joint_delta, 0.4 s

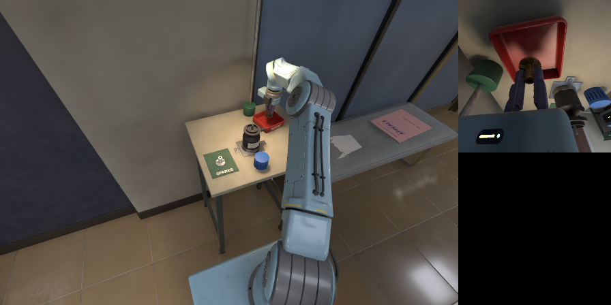R joints 35 66 29 49 -52 84 -142, 691 -292 74, 0 0 -100, -97 -26 0, 15. Torso joints 475. Base. Camera 14 158 680, 62 -23 -75, -35 -94 0

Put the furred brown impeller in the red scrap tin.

R504522499520506452526485 B500500500
